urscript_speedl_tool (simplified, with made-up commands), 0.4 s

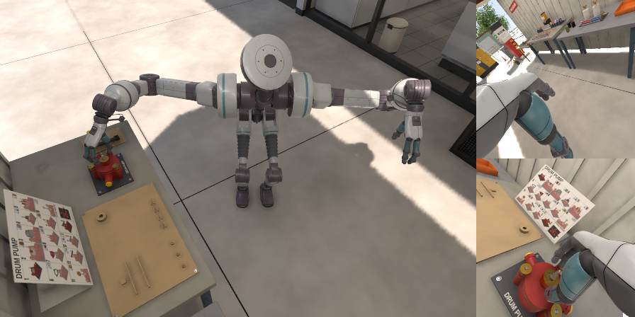R -660 1096 981, -2 100 -4, -55 -4 -83, 57, tips 21 19 153, 34 97 155, 9 96 154. L 704 971 907, 0 100 0, -2 0 100, 119, tips 21 14 152, 30 -130 154, 6 -130 154. Base. Camera 1230, 0 75 66, 100 0 0

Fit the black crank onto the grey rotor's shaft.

right: speedl(in_tool([-0.035, -0.016, -0.096, 0.00, 0.01, -0.25]), a=5)
right: rq_move(160)
right: set_thumb([0.000, 0.011, -0.001])
right: set_index([-0.001, -0.019, 0.002])
right: set_middle([0.000, -0.018, -0.001])
left: speedl(in_tool([0.000, 0.000, 0.000, 0.00, 0.00, 0.00]), a=5)
left: rq_move(0)
left: set_thumb([0.000, 0.000, 0.000])
left: set_index([0.000, 0.000, 0.000])
left: set_middle([0.000, 0.000, 0.000])
set_base([0.000, 0.000, 0.000])
